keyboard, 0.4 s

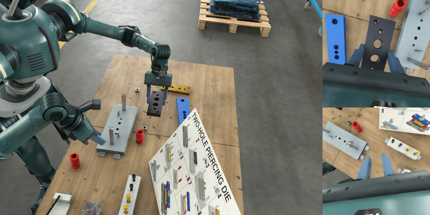R -158 710 658, 45 84 29, 54 0 -84, 26. L 24 817 976, -5 92 -38, -99 0 12, 56. Base. Camera 925, 4 66 75, 100 -6 0

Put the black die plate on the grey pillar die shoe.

L> a67 r44 s30 x10
